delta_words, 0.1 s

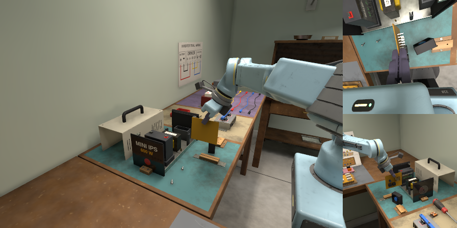R 117 260 593, -43 88 20, 51 6 86, 0. Camera 1209, 0 37 93, 100 1 0

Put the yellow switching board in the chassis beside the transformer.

R left 36 up 3 away 36 tipaway 1
